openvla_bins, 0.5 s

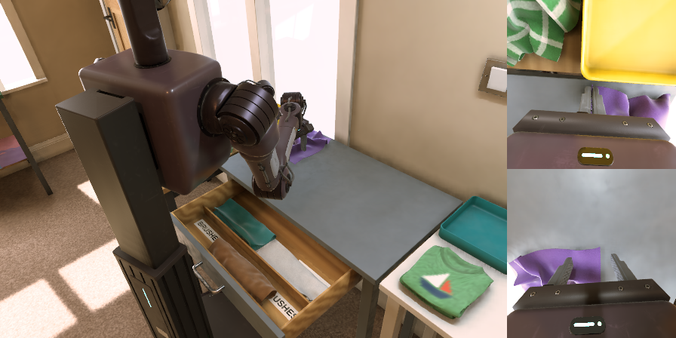R 156 -62 1364, 12 78 61, -78 45 -42, 72. L 67 -132 1517, 13 79 60, 78 -46 43, 2. Base. Camera 1613, -10 -80 -59

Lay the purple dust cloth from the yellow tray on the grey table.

126 136 130 129 128 127 140 128 128 128 128 128 128 8 128 128 128
